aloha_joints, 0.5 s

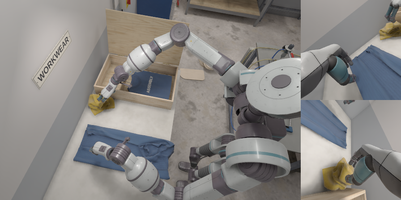R joints 111 34 -134 79 -68 15 141, 859 -200 988, 35 -18 -92, 44 90 -1, 42, tips 22 27 154, 30 89 155, 6 89 155. L joints 36 20 -12 107 20 -83 10, 739 208 1017, 13 -1 -99, -98 15 -13, 37, tips 21 -29 153, 30 -86 155, 6 -87 154. Torso joints 559. Base. Camera 460 500 2146, 5 -54 -84, -98 -19 6
[0.624, 0.347, -0.213, 1.862, 0.355, -1.453, 0.173, 0.31, 0.021, -0.029, 0.153, 0.030, -0.086, 0.155, 0.006, -0.087, 0.154, 1.939, 0.598, -2.332, 1.377, -1.186, 0.253, 2.456, 0.36, 0.022, 0.027, 0.154, 0.030, 0.089, 0.155, 0.006, 0.089, 0.155, 0.559, 0.000, 0.000, 0.000]

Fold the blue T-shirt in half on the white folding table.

[0.746, 0.311, -0.226, 1.578, 0.330, -1.311, 0.137, 0.31, 0.021, -0.030, 0.153, 0.030, -0.087, 0.155, 0.006, -0.087, 0.154, 1.938, 0.599, -2.331, 1.377, -1.185, 0.254, 2.454, 0.36, 0.022, 0.026, 0.154, 0.030, 0.089, 0.155, 0.006, 0.089, 0.155, 0.559, 0.000, 0.000, 0.000]
